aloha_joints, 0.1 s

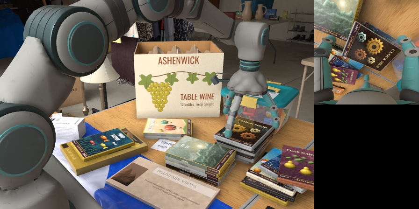R joints -9 46 11 55 0 68 -1, 728 45 125, -1 0 -100, 99 17 -1, 184, tips 0 -104 179, 90 52 179, -90 52 179. Camera -41 -441 548, 58 72 -38, 77 -64 -2
[-0.158, 0.804, 0.198, 0.965, 0.002, 1.180, -0.012, 1.00, 0.000, -0.104, 0.179, 0.090, 0.052, 0.179, -0.090, 0.052, 0.179]

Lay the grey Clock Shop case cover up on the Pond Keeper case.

[-0.161, 0.816, 0.206, 0.964, -0.001, 1.159, -0.013, 0.97, 0.000, -0.099, 0.179, 0.086, 0.050, 0.179, -0.086, 0.050, 0.179]
